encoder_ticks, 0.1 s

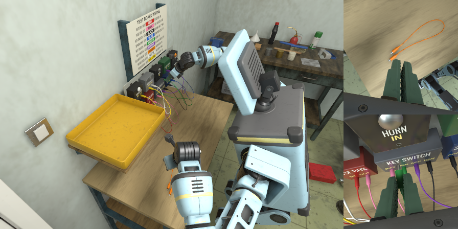R joints 142 40 -112 88 82 -61 51, 676 -247 292, 62 1 -78, 2 -100 0, 10. L joints 118 87 -64 140 -74 83 -164, 352 299 276, 34 -28 -90, -64 -77 0, 4. Torso joints 427. Base. Camera 143 738 981, 34 -67 -66, -89 -46 1
3664,2500,776,3052,2979,1359,2629,10,3391,3043,1316,3642,1205,2991,181,4,427,0,0,2048

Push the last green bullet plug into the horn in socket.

3660,2497,779,3037,2988,1360,2613,0,3391,3042,1316,3642,1205,2991,181,7,427,0,0,2048
